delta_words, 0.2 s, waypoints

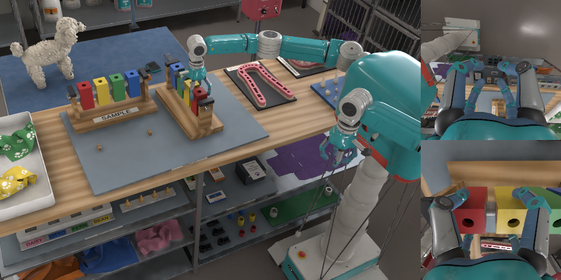R -1 1082 1442, 1 100 0, 27 0 96, 94, tips 0 -54 123, 53 0 123, 0 54 123, -54 0 123. L 429 903 893, 0 100 1, -25 1 -97, 36, tips 0 24 123, 25 0 123, 0 -25 123, -25 0 124. Base. Camera 1256, 4 69 73, 100 -6 0

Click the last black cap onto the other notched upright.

R down 18 near 1 ccw 1 open 1t500499500i501500500m500501500r500500500 L up 1t500500500i500500500m500500500r500500499 B500500500
